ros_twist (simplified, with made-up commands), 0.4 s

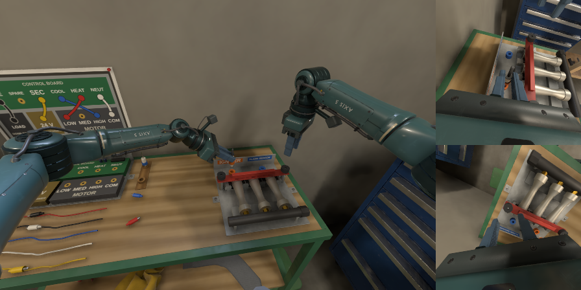R 606 -110 158, 1 0 -100, -87 50 -1, 40. L 603 81 92, 29 -76 -58, -93 -36 0, 14. Base. Head 12 36. Camera 115 19 493, 79 18 -58, 22 -98 0

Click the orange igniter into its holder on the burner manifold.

right_twist: {linear: {x: 0.000, y: 0.000, z: 0.000}, angular: {x: 0.00, y: 0.00, z: 0.00}}
right_gripper: {position: 0.040}
left_twist: {linear: {x: 0.002, y: -0.011, z: -0.075}, angular: {x: -0.02, y: -0.01, z: -0.01}}
left_gripper: {position: 0.000}
cmd_vel: {linear: {x: 0.000, y: 0.000}, angular: {z: 0.000}}
head: {pan: 0.00, tilt: 0.00}
